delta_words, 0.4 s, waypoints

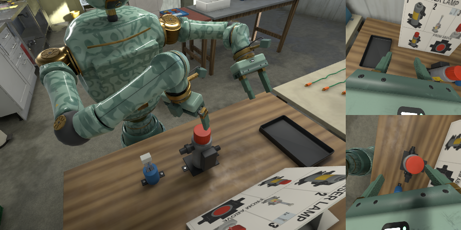R 21 403 392, 22 96 16, 78 -7 -63, 110. L 266 382 480, 32 66 -68, -92 3 -40, 60. Base. Camera 637, -6 70 72, 100 8 0

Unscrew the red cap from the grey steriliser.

R right 34 down 6 near 11 tipnear 3 cw 35 tipleft 14 L right 5 down 6 near 4 tipnear 2 ccw 1 tipleft 1 B500500500
